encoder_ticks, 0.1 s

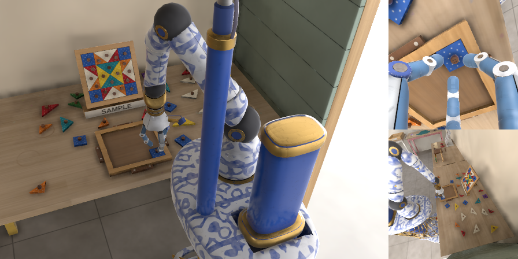R joints -51 33 -23 133 36 21 -124, 340 157 58, -2 -1 -100, -52 86 0, 32, tips 0 -24 147, 21 12 147, -21 12 146. Torso joints 577. Base. Camera -702 492 1107, 68 -31 -67, -38 -92 4
1472,2419,1781,3565,2452,2292,632,32,0,-24,147,21,12,147,-21,12,146,577,0,0,2048

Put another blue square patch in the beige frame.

1523,2392,1773,3577,2418,2303,576,33,0,-24,147,22,12,147,-22,12,146,577,0,0,2048
